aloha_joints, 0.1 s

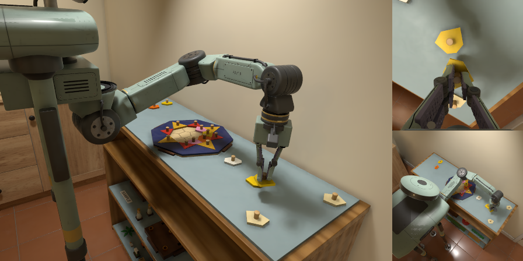R joints -5 112 83 99 -112 -93 -137, 557 -368 84, 0 -1 -100, 66 -75 1, 11. Torso joints 599. Base. Camera 71 -745 457, 52 75 -41, 84 -55 5
[-0.085, 1.947, 1.441, 1.721, -1.960, -1.629, -2.391, 0.09, 0.599, 0.000, 0.000, 0.000]

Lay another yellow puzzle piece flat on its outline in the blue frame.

[-0.202, 1.907, 1.367, 1.838, -1.949, -1.672, -2.096, 0.00, 0.599, 0.000, 0.000, 0.000]
